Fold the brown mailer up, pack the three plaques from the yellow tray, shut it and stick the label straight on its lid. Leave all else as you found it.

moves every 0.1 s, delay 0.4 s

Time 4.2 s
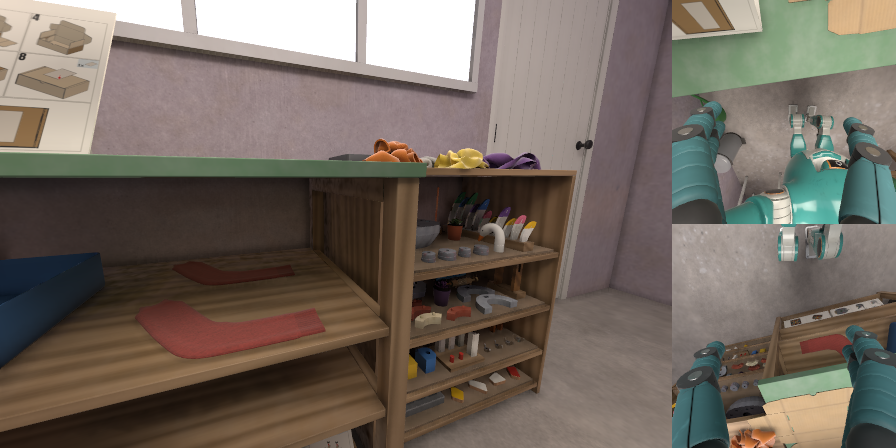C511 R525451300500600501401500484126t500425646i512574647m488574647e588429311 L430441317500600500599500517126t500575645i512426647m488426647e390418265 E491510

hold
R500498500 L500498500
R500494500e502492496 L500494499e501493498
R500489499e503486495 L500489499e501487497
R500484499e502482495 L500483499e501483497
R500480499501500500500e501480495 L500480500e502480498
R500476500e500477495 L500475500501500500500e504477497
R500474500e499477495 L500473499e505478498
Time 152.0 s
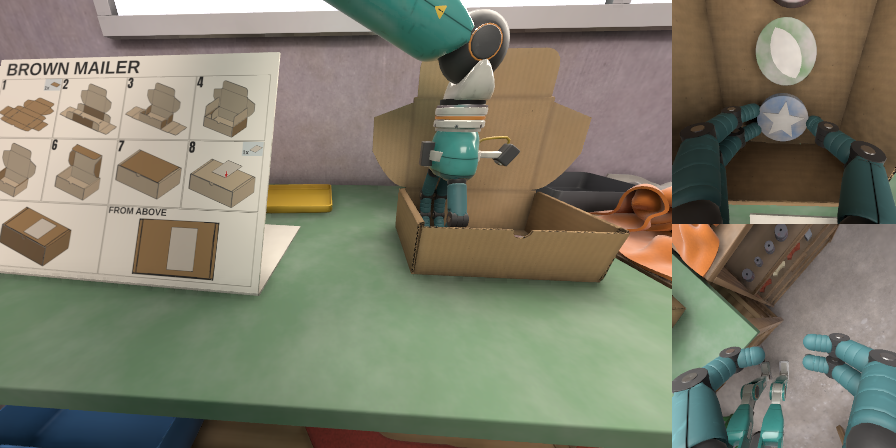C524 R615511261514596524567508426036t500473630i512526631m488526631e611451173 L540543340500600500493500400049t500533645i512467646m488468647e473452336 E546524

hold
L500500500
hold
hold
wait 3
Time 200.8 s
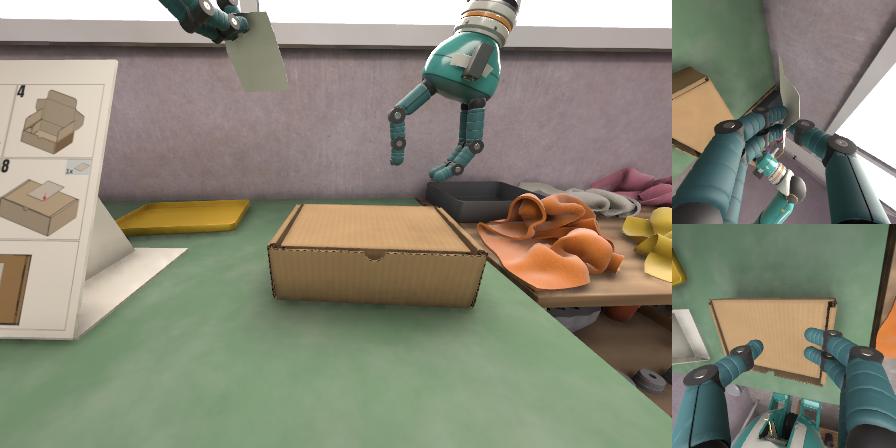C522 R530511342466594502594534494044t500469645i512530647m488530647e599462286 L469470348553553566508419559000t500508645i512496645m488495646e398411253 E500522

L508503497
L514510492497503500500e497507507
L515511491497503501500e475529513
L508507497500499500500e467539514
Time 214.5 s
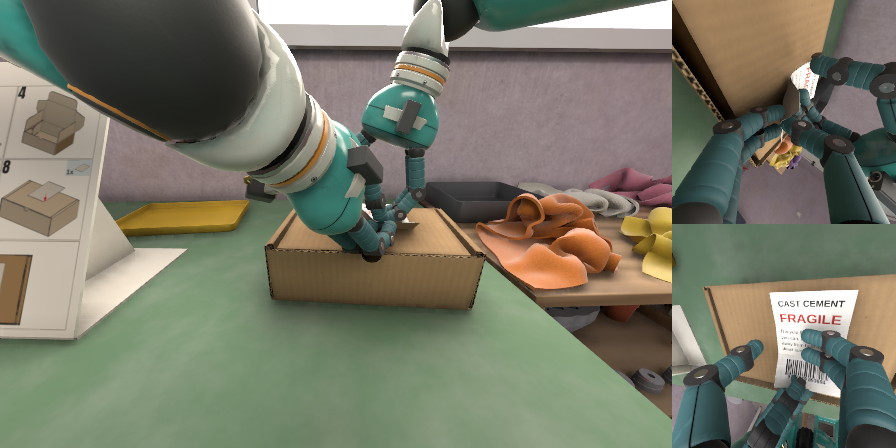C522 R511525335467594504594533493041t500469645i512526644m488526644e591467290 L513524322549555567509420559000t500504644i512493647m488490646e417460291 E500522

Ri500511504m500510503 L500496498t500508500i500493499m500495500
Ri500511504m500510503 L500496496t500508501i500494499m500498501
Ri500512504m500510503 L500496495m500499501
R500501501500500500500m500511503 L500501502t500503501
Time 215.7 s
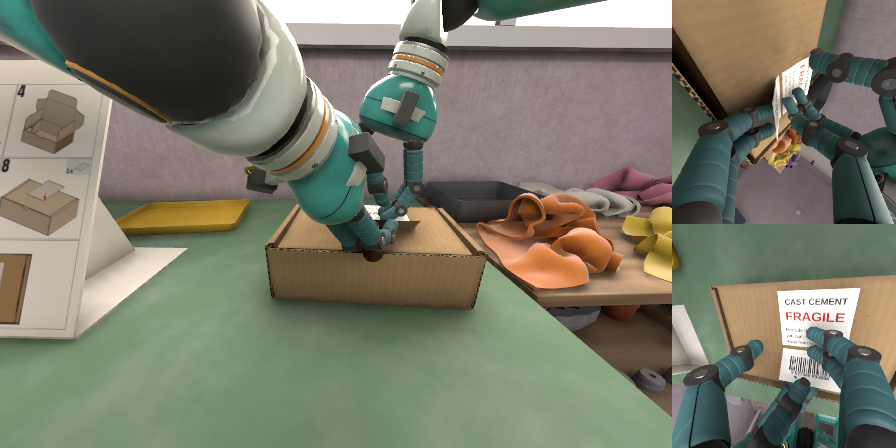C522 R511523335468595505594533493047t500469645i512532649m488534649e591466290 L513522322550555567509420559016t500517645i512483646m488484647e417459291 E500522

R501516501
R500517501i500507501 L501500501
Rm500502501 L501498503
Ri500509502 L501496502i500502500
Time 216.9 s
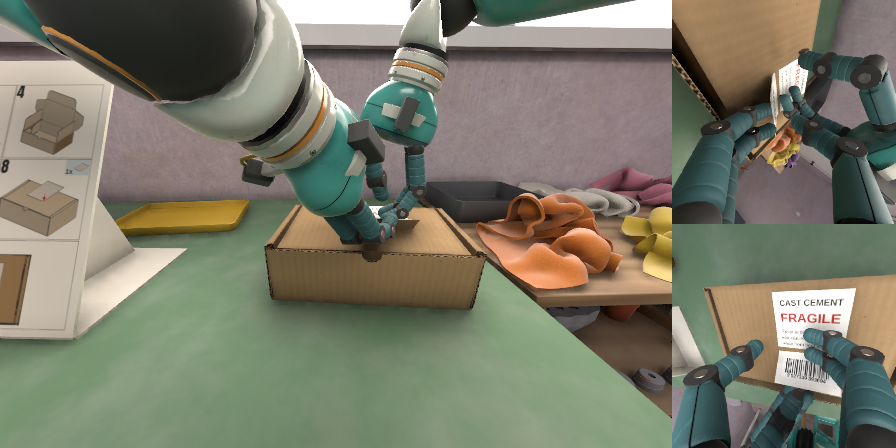C522 R511524335469595505595531492043t500469645i512528645m488530645e590467290 L513520321549555568509420559018t500517645i512479650m488484647e417458290 E500522

L500498497496500500500i500510494
R499516500 L499500499490500501500i500503498e500484498
R499517500i500513503 L499502503486500501500i500497502
R499518500 L499503503485500501500i500495503
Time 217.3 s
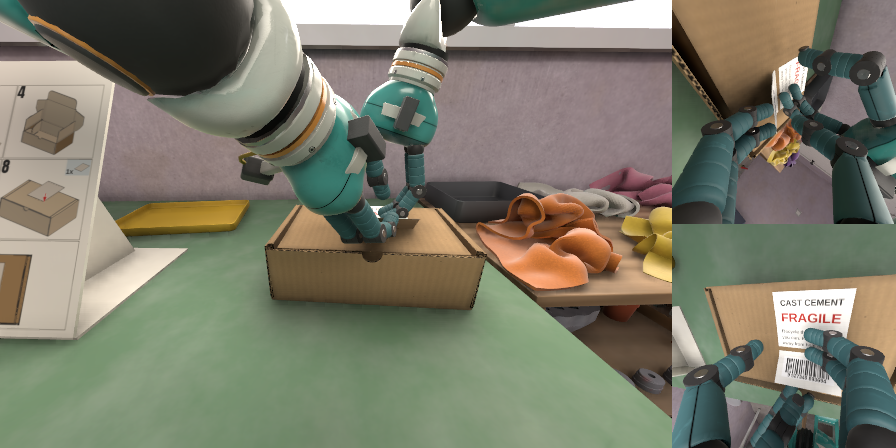C522 R511524335469595505595531492044t500469645i512529646m488530646e590467290 L513519320550555567509420559015t500517645i512484647m488484647e417458290 E500522

L500503502485500502500
Rm500504502 L500503502485500502500e505480497
Ri500514502 L499503502484500501500
Ri500515502 L499503502484499501500
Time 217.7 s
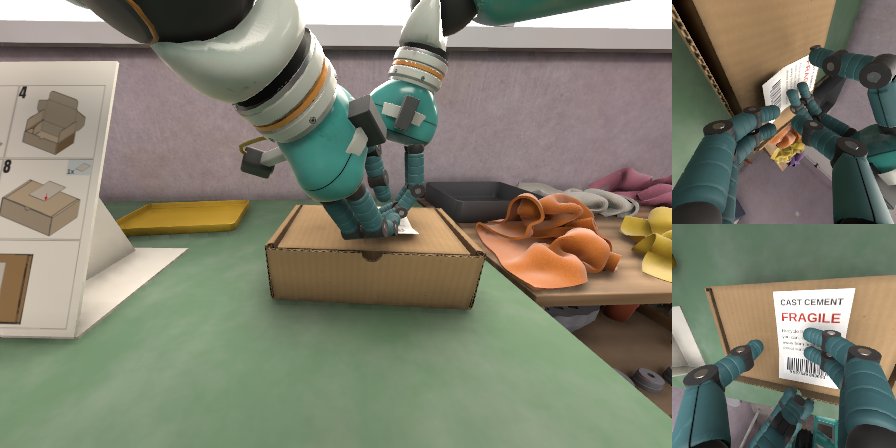C522 R511524336469595505595531493043t500469645i512528647m488529647e590466291 L513520319549566557510431572014t500517645i512486646m488484647e416451289 E500522

Rm500505502 L499502502488499501500
L500501502
Ri500516502
hold
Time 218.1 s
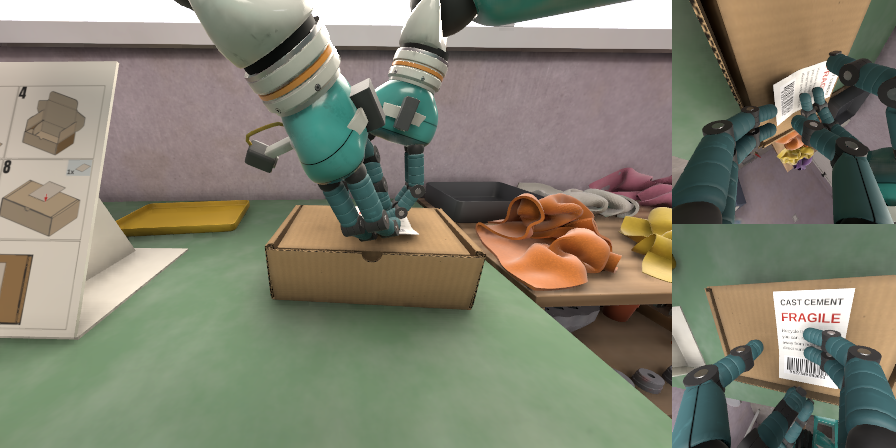C522 R511524336469595505595531493043t500469645i512528647m488529647e590467291 L513521319548577542511447584015t500517645i512485647m488484647e418446289 E500522

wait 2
R499518500i500516502
L500500504
Le502495499
Ri500516502
hold
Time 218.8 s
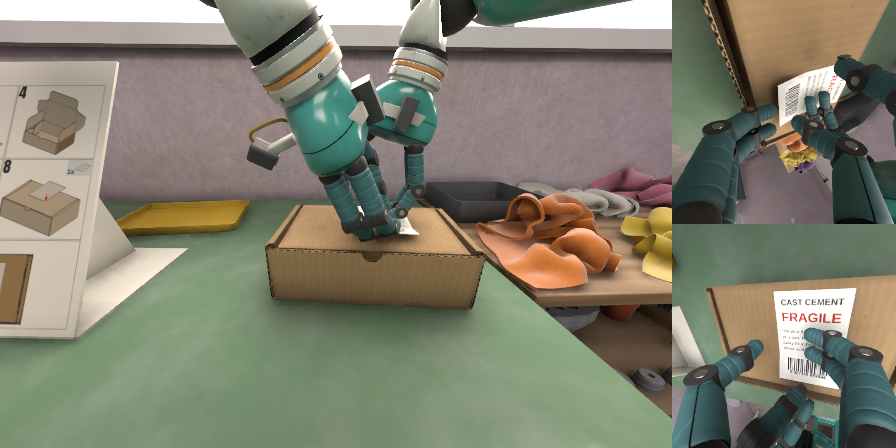C522 R511524336469595505595531493044t500469645i512529646m488530646e590467291 L513522319547580537511453588015t500517645i512485647m488484647e419443288 E500522

Ri500516502
R499517500 L499500501t500503500i500497500m500497500
R499513499498500502500i500517503 L497494497t500512500i500488500m500489500
R500507498497500503500 L493485492t500512500i500488500m500488500
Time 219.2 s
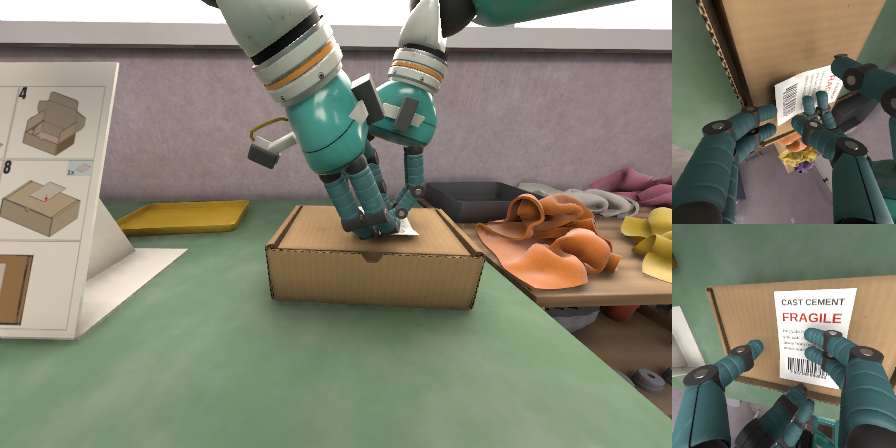C522 R511524336469595505595531493044t500469645i512529646m488530646e590467291 L513522319547580537511453588015t500517645i512485647m488484647e420442288 E500522

R500501497 L479477495501496506500
R501497495497500503500m500502502 L463472501504492513500
R501497489i500513501m500499500 L455472505505489516500e490465479
R500499484i500507499m500497498 L452475509505488517500e493467479
R498502480i500501499m500496498 L451479516505488517500
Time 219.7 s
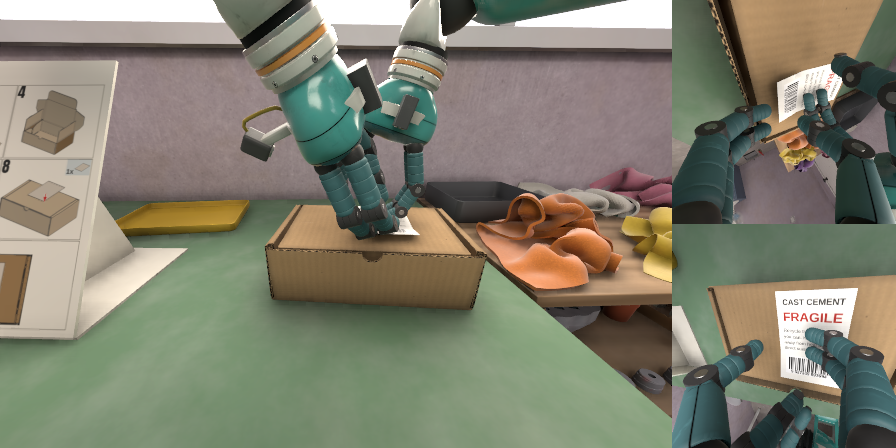C522 R511523335468595504594533493046t500469645i512532647m488532648e591466290 L511517317546581537511453588036t500527646i512475647m488475647e416437284 E500522

R498504480i500491499 L452484520505488517500
R499508487i500487498 L468491514503492512500
R500512495
R500515499i500493499
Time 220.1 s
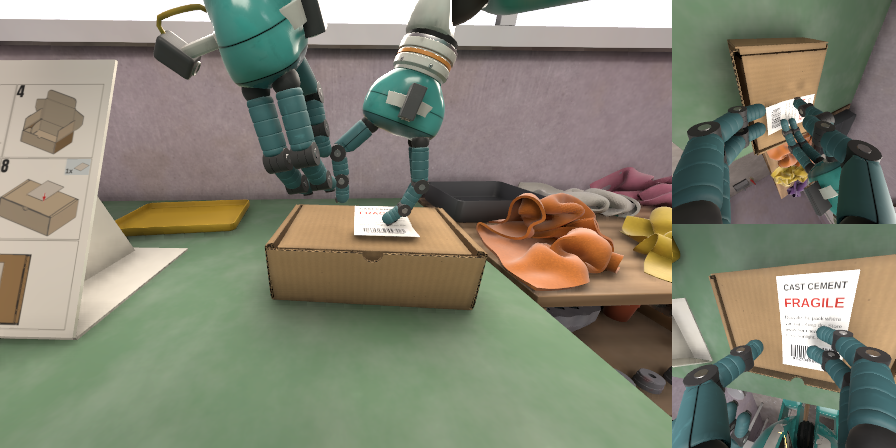C522 R511522331466594502594534492052t500469645i512544649m488532648e593466289 L494507319524585547508450586040t500529645i512472647m488472647e413426278 E500522

R499516499i500497500 L500503501
R499515499i500500501
Ri500502502m500503501
R497513499i500504503m500505502
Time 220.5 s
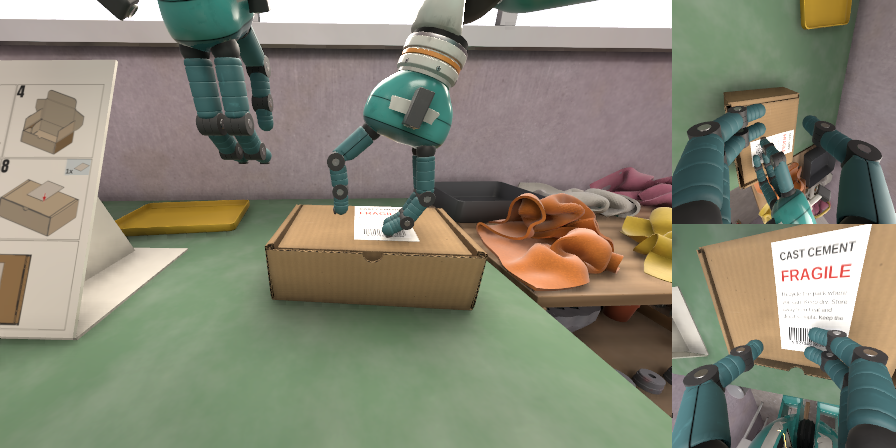C522 R510524325466594503594534492045t500469645i512532646m488530647e596467288 L480501324505585553507447584040t500529645i512472647m488472647e411422274 E500522

Ri500505504m500506502
Ri500506504m500507502 L500500501500499500500
Ri500507504m500507503
Ri500508504m500508503
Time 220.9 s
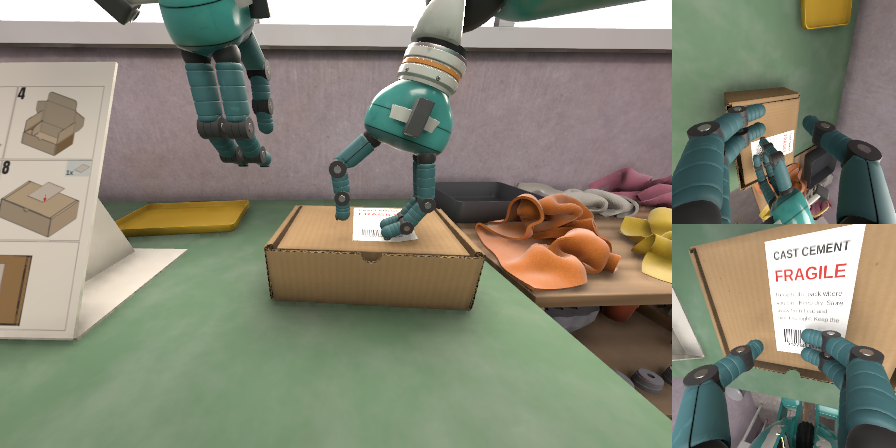C522 R511525325467594503594533492040t500469645i512526644m488526645e595467288 L480502324505585553507447584040t500529645i512472647m488472647e412422275 E500522

R497512500i500509505m500509503 L499501502
R497502502i500510505m500509503
R498492506i500510505m500509503
R500492520i500510503m500508502
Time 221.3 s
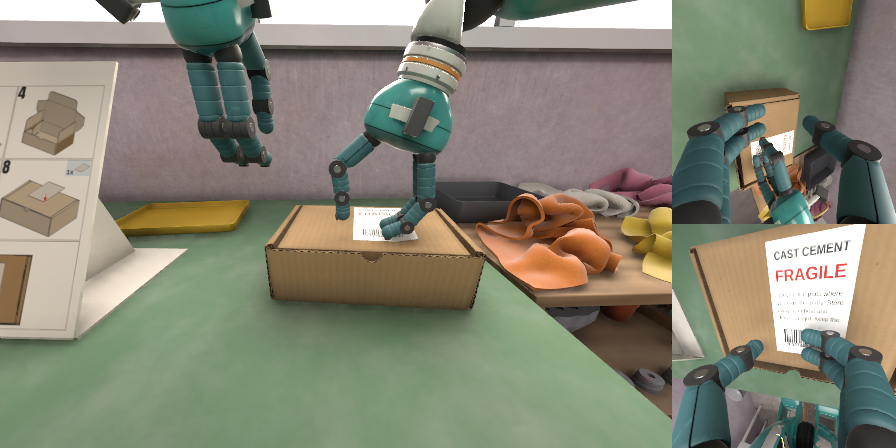C522 R511525325467594503594533492040t500469645i512526644m488527645e595467288 L480502324504585553507447584040t500529645i512472647m488472647e412422275 E500522

R502496534m500499500
R503500540i500497498m500495498
R503502540i500494497
R501507527
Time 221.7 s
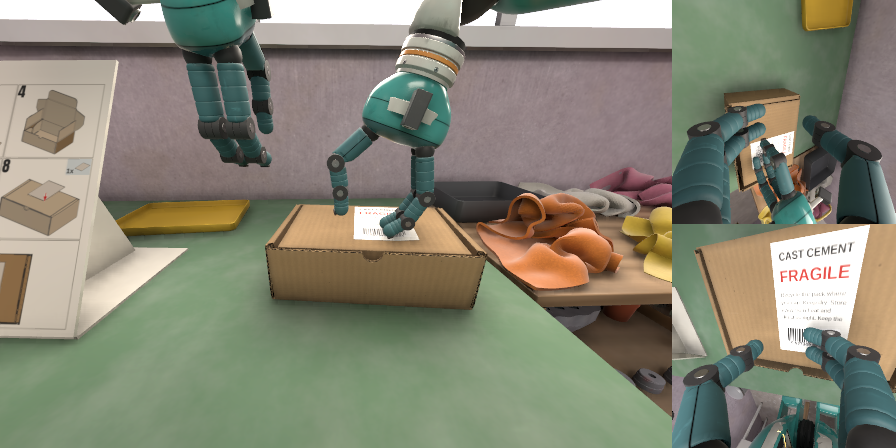C522 R510523326467594502594533492047t500469645i512531648m488534648e595466288 L480502324504585553507447584040t500529645i512472647m488472647e412422275 E500522

R501513511
R501517503m500499500
R500520502
R499520501
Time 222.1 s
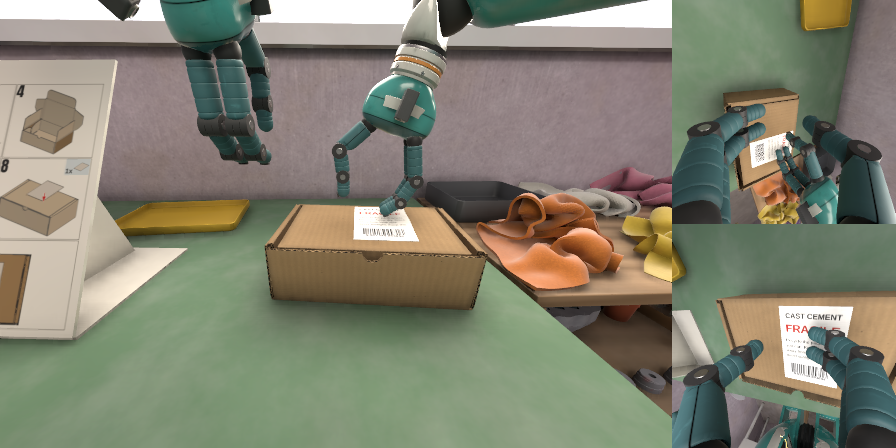C522 R512522343466594502594534492046t500469645i512531647m488531647e586468292 L480502324504585553507447584040t500529645i512472647m488472647e412422274 E500522

Ri500507503m500504503
Ri500510504m500506504
Ri500512505m500508505
Ri500513505m500509505
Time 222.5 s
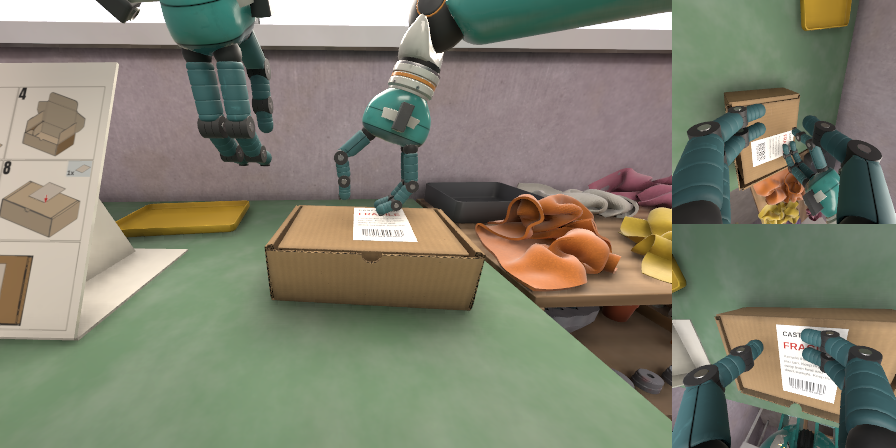C522 R512525346466594503594534492039t500469645i512524644m488526644e585470292 L480502324504585553507447584040t500529645i512472647m488472647e412422275 E500522

Ri500515505m500510505
R496516498t500497501i500519505m500514505
R497507499t500492500i500526504m500522504
R499496499i500529503m500524503
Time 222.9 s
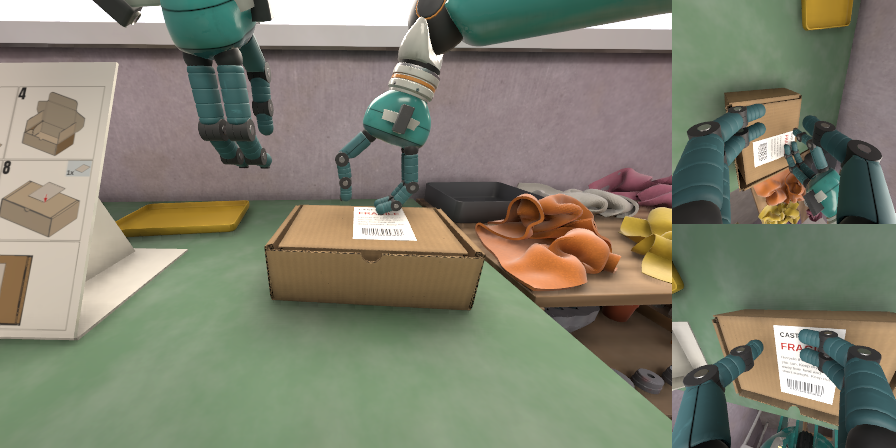C522 R513525346467594503594533492038t500469645i512523644m488525644e585469292 L480502324504585553507447584040t500529645i512472647m488472647e412422275 E500522

R510487493i500528502m500523502
R525480487i500523500m500518500
R533474482i500505499m500499499
R537474478i500489498m500490498e538482480
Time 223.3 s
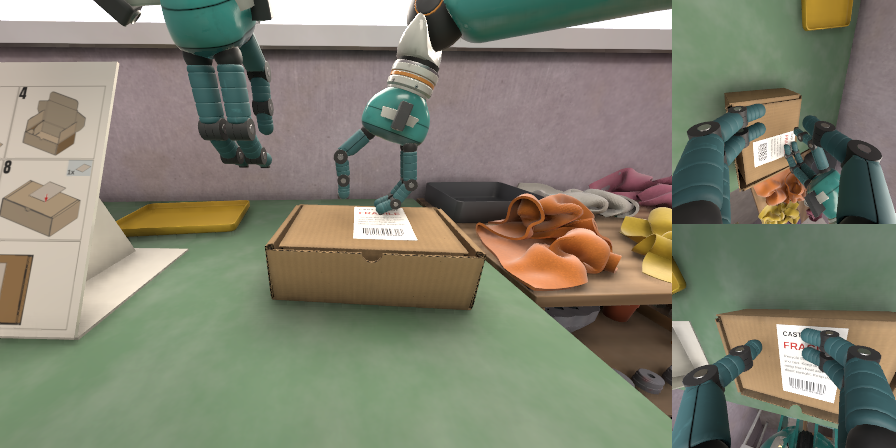C522 R512523346466594503594534492050t500464646i512530647m488531647e585468293 L480502324504585553507447585040t500529645i512472647m488472647e412422275 E500522

R539475477i500485499m500488499
R539475478i500488499
R540475478
R537477479
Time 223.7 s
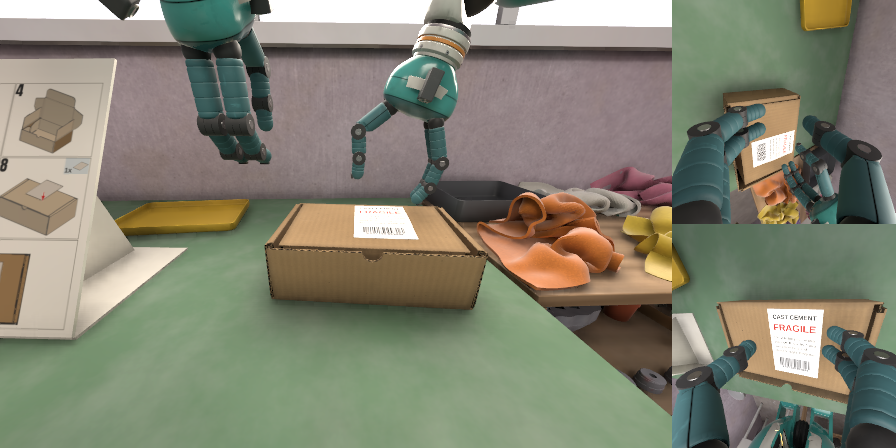C522 R520515341466594503594534492074t500461645i512554648m488550648e594464288 L480501324504585553507447584040t500529645i512472647m488472647e412422274 E500522

R524485486
R509495494
hold
hold
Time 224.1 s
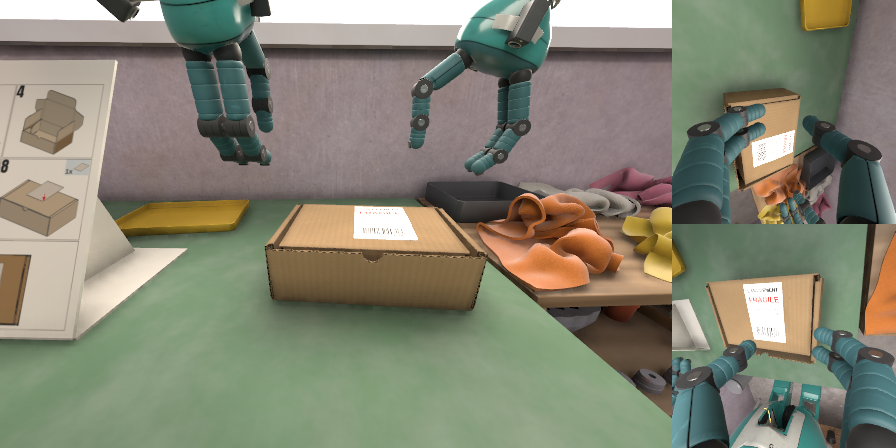C522 R539503330466594503594535492061t500461645i512539647m488539647e613456275 L480502324504585553507447584040t500529645i512472647m488472647e412422274 E500522

hold
hold
hold
hold
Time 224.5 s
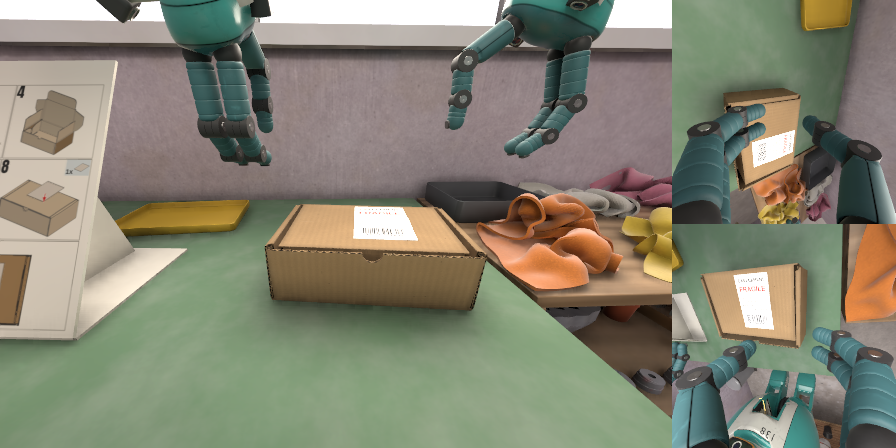C522 R544500327466594502594534492061t500461645i512538647m488539647e615456273 L480502324504585553507447584040t500529645i512472647m488472647e412422274 E500522

hold
hold
hold
hold
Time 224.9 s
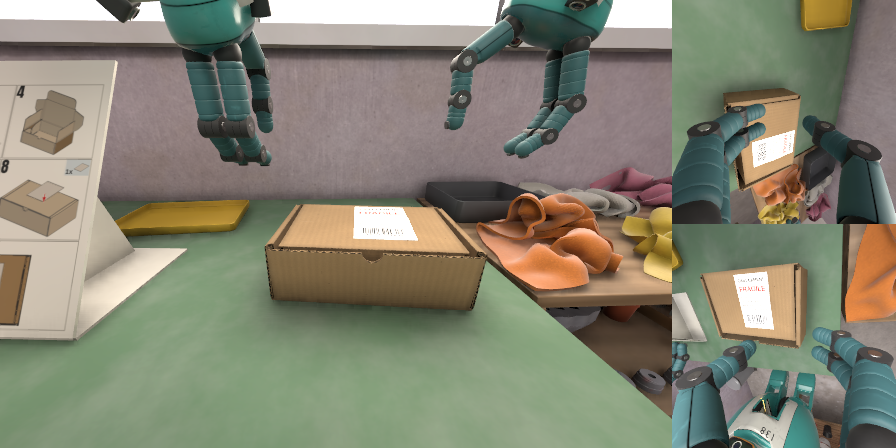C522 R543500327466594502594534492061t500461645i512538647m488539647e615456273 L480502324504585553507447584040t500529645i512472647m488472647e412422274 E500522

hold
hold
hold
hold
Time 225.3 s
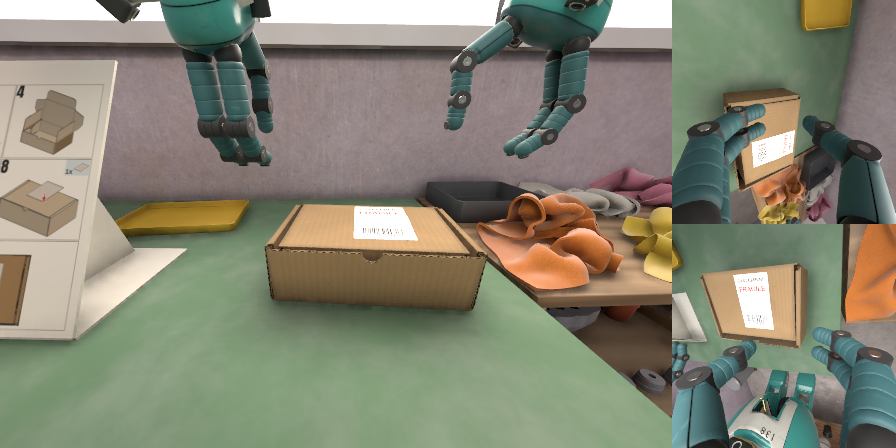C522 R543500328466594502594534492061t500461645i512538647m488539647e615456273 L480502324504585553507447584040t500529645i512472647m488472647e412422274 E500522

done
